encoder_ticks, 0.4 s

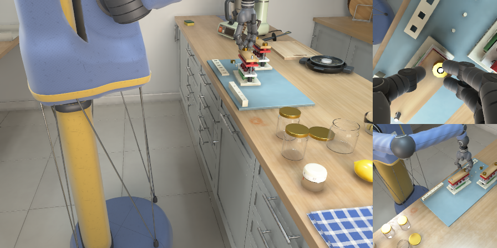R joints 111 15 -110 102 -71 15 161, 730 46 1094, 2 1 -100, 97 25 2, 26, tips 0 -26 177, 15 20 175, -15 25 178. Torso joints 777. Base. Camera -206 -1273 1518, 37 79 -48, 91 -42 0
3309,2222,795,3208,1235,2223,3881,26,0,-26,177,15,20,175,-15,25,178,777,0,0,2048

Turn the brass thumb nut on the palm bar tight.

3329,2208,755,3206,1270,2240,3571,39,0,-26,177,15,47,183,-15,25,178,778,0,0,2048
